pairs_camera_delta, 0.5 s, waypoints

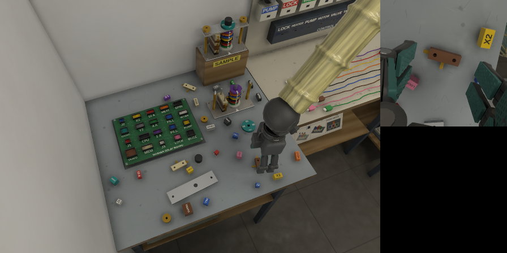R 226 95 875, 2 54 84, 10 84 -54, 76. Base. Camera 1679, -2 -54 -84

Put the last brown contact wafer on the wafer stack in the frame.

position x=+1 y=+27 z=+39 rotation rx=-0.1 ry=-0.2 rz=-0.5 grip=-15 | base forward=+0 left=+0 turn_left=+0.0
